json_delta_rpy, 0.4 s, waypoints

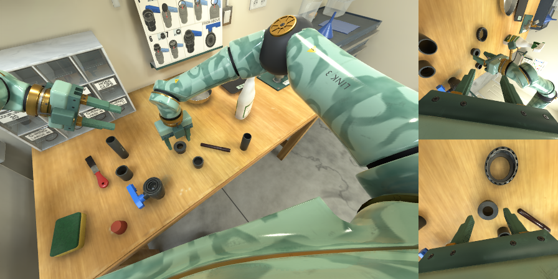R 477 -9 57, -1 1 -100, 26 -97 -1, 66. L 490 146 222, 0 -79 -62, 4 -62 79, 56. Base. Head -17 54. Camera 129 -21 532, 56 -17 -81, -30 -96 0

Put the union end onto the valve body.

{"right": {"position": {"x": 1.2, "y": 0.9, "z": -26.2}, "rotation": {"roll": 0.0, "pitch": -0.1, "yaw": 0.0}}, "left": {"position": {"x": -0.1, "y": -0.1, "z": -0.4}, "rotation": {"roll": 0.4, "pitch": -0.2, "yaw": 0.0}}, "base": {"forward": 0.0, "left": 0.3, "turn_left": 0.0}}
